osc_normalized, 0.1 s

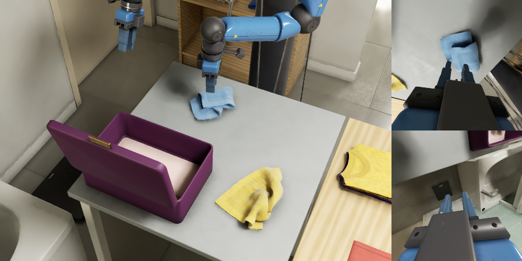R 437 -305 212, 38 0 -93, 93 0 38, 28. L 371 -21 117, -1 -1 -100, -94 -34 1, 28. Base. Camera 1448 541 1225, -58 -34 -74, -50 87 0

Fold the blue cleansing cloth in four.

[0.000, 0.000, 0.000, 0.000, 0.000, 0.000, 0.40, 0.025, -0.009, -0.004, 0.000, -0.005, -0.106, 0.41, 0.000, 0.000, 0.000]
